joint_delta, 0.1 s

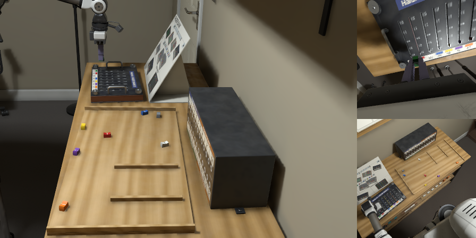R joints -99 108 103 98 73 76 -1, 564 408 904, -1 -1 -100, 11 -99 1, 12. Torso joints 628. Base. Camera 874 -1287 1462, 2 89 -45, 100 0 5

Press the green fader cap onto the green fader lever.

R496490515484511488485488
